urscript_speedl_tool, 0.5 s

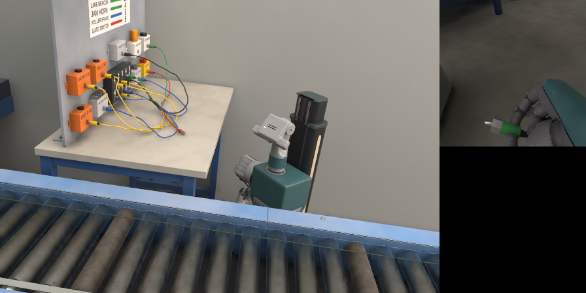R 204 1375 1814, 18 71 -68, -97 1 -24, 2, tips 18 34 107, 19 57 108, 6 45 62, -10 43 56, -22 42 51. Base. Camera 1486, 4 43 90, 100 -9 0

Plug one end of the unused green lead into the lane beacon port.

speedl(in_tool([0.053, -0.001, -0.051, 0.00, 0.00, 0.00]), a=5)
rq_move(255)
set_thumb([0.000, 0.000, 0.000])
set_index([0.000, 0.000, 0.000])
set_middle([0.000, 0.000, 0.000])
set_ring([0.000, 0.000, 0.000])
set_little([0.000, 0.000, 0.000])
set_base([0.000, 0.000, 0.000])
